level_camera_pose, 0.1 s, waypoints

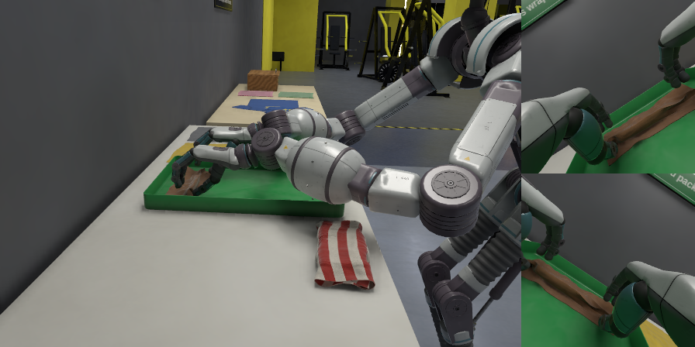R -161 422 1342, -54 84 0, -84 -54 0, 30, tips 22 33 153, 30 83 155, 6 83 155. L -184 421 1145, -55 83 6, 83 55 -8, 31, tips 21 -32 153, 30 -83 154, 6 -83 154. Base. Camera 465, 1 32 95, 100 -2 0
R460605586446584500416446500030t500500500i500500500m500500500 L454605536445583506583555492031t500500500i500500500m500500500 B500500500

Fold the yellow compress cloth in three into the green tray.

R461600586454589500411454500030 L456600536455589505589545491031t500501500 B500501500
